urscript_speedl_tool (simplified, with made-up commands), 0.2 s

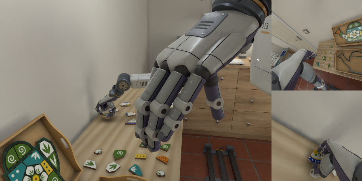R -170 517 1073, 0 100 0, -94 0 35, 25, tips 16 20 107, 17 75 108, 6 45 64, -10 42 57, -22 42 52. L 59 135 261, 0 100 0, 90 0 43, 96, tips 15 12 123, 21 -106 124, 4 -106 125, -13 -107 122, -28 -104 102. Base. Camera 1338, -1 33 94, 100 3 0

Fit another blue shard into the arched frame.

right: speedl(in_tool([-0.152, -0.143, -0.015, 0.00, 0.00, 1.31]), a=5)
right: rq_move(228)
right: set_thumb([0.000, 0.000, 0.000])
right: set_index([0.000, 0.000, 0.000])
right: set_middle([0.000, -0.001, -0.008])
right: set_ring([0.000, 0.000, 0.000])
right: set_little([0.000, 0.000, 0.000])
left: speedl(in_tool([0.000, 0.000, 0.000, 0.00, 0.00, 0.00]), a=5)
left: rq_move(0)
left: set_thumb([0.000, 0.000, 0.000])
left: set_index([0.000, 0.000, 0.000])
left: set_middle([0.000, 0.000, 0.000])
left: set_ring([0.000, 0.000, 0.000])
left: set_little([0.000, 0.000, 0.000])
set_base([0.000, 0.000, 0.00])
